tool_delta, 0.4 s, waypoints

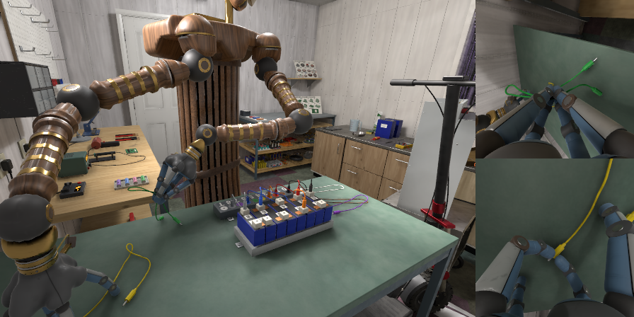R -376 517 350, 0 100 0, 84 0 -55, 6, tips 0 -13 163, 117 -1 176, 1 13 163, -116 0 177. L -274 402 733, -56 70 -45, -5 51 86, 0, tips 0 7 182, 10 -3 184, -1 -13 183, -10 -2 184. Base. Camera 529, 0 33 94, 100 -1 0

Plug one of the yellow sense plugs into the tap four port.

R500500504501501500494t500510492i499500501m499484488r501500500 L506504544493498503500t500476486i466503479m501533478r534502480 B500500500
